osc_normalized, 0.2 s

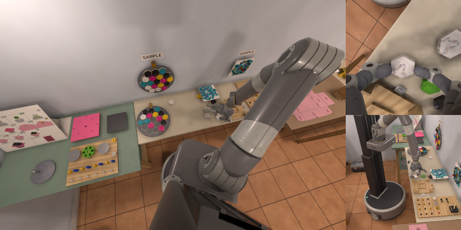R 500 -56 11, 1 2 -100, 34 94 2, 38, tips 0 -33 158, 30 124 157, 0 29 161, -30 124 157. Base. Head 19 64. Camera -2 177 878, 41 14 -90, 32 -95 0

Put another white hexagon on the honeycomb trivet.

[0.000, 0.000, 0.000, 0.000, 0.000, 0.000, 0.61, 0.000, -0.001, -0.003, 0.000, 0.000, 0.000, 0.000, -0.006, 0.000, 0.000, 0.000, 0.000, 0.000, 0.000, 0.000, 0.000, 0.000]
